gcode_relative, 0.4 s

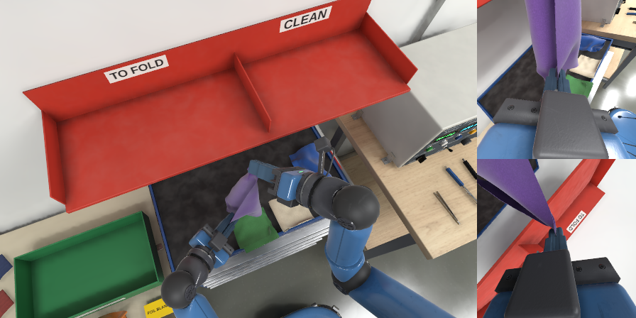R 623 36 419, 77 48 -42, -9 74 67, 2. L 583 119 227, 55 -73 -41, -84 -44 -33, 6. Base. Camera 390 156 991, 42 -14 -90, -37 -93 -2

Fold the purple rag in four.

T1 G91 G1 X-14.2 Y12.8 Z-5.6 A7.5 B5.4 C-6.0 S0.0
T2 G91 G1 X-9.5 Y52.9 Z19.2 A10.0 B-3.9 C1.9 S3.6
